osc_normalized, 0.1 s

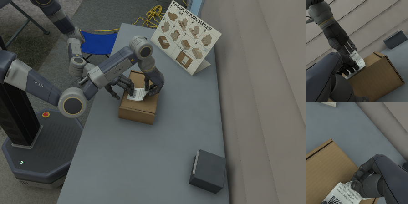R 598 -11 936, -25 -4 -97, 95 17 -25, 0, tips 15 43 124, 21 53 125, 4 53 125, -12 50 121, -28 51 109. L 497 -26 880, 69 -15 -71, -70 8 -71, 65, tips 15 -7 124, 21 -87 125, 4 -87 125, -12 -87 122, -27 -90 109. Base. Camera 584 -675 1663, 5 63 -77, 98 11 15

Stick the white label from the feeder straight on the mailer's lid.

[0.000, 0.000, 0.000, 0.000, 0.000, 0.000, 1.00, 0.000, 0.000, 0.000, 0.000, 0.000, 0.000, 0.000, 0.000, 0.000, 0.000, 0.000, 0.000, 0.000, 0.000, 0.000, 0.003, -0.001, -0.007, 0.000, 0.000, 0.000, -0.35, 0.000, 0.000, 0.000, 0.000, 0.000, 0.000, 0.000, 0.000, 0.000, 0.000, 0.000, 0.000, 0.000, 0.000, 0.000, 0.000, 0.000, 0.000]
